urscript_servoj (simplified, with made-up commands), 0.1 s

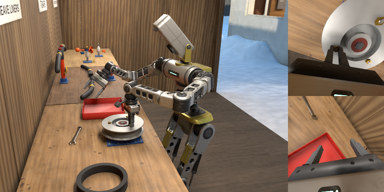R joints 35 54 -19 111 -132 78 -25, 541 -328 170, 71 5 -71, 59 -60 54, 88. L joints 83 33 -82 97 -96 95 -121, 456 121 107, 0 0 -100, -8 -100 0, 16. Torso joints 420. Base. Camera 1026 1362 753, -44 -84 -33, -89 46 0
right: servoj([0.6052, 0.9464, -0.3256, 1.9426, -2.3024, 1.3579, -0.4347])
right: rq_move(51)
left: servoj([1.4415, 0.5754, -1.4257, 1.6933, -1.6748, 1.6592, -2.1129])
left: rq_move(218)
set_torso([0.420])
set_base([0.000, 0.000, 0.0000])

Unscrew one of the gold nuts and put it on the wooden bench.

right: servoj([0.6007, 0.9468, -0.3254, 1.9428, -2.3043, 1.3537, -0.4344])
left: servoj([1.4399, 0.5736, -1.4277, 1.6907, -1.6755, 1.6587, -1.6599])
left: rq_move(236)
set_torso([0.421])
set_base([0.000, 0.000, -0.0001])
